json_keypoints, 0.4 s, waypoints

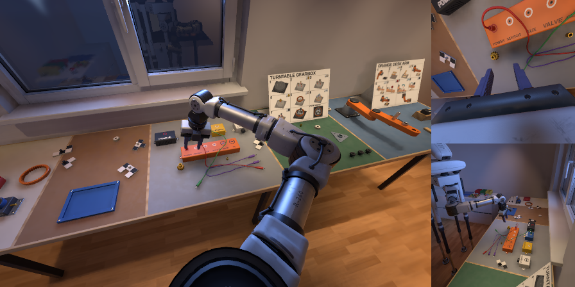R 730 199 908, 1 24 -97, 30 -93 -23, 44. Base. Head 10 44. Camera 251 14 1409, 71 12 -69, 17 -98 0
{"arm": {"points": [729.8, 170.1, 1024.7, 720.8, 228.2, 915.4, 740.1, 169.5, 901.0]}, "base": [0.0, 0.0, 0.000], "head": [0.174, 0.768]}

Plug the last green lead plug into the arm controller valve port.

{"arm": {"points": [727.7, 147.3, 1015.7, 689.1, 202.1, 911.3, 690.5, 140.1, 897.5]}, "head": [0.176, 0.769]}
